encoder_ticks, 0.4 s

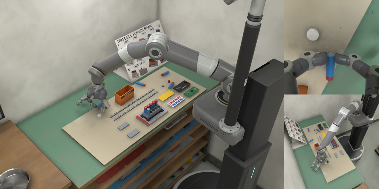R joints -39 64 -7 66 -6 51 -9, 663 408 34, 11 5 -99, 89 44 12, 10, tips 0 -19 157, 30 112 167, 0 14 160, -30 112 167. Torso joints 859. Base. Camera -597 1073 1278, 61 -48 -63, -63 -78 0
1608,2777,1964,2796,1985,2624,1946,10,0,-19,157,30,112,167,0,14,160,-30,112,167,859,0,0,2048

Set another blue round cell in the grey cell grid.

1723,2606,2066,2963,2058,2610,1832,0,0,-10,153,30,99,175,0,1,153,-30,99,175,859,0,0,2048
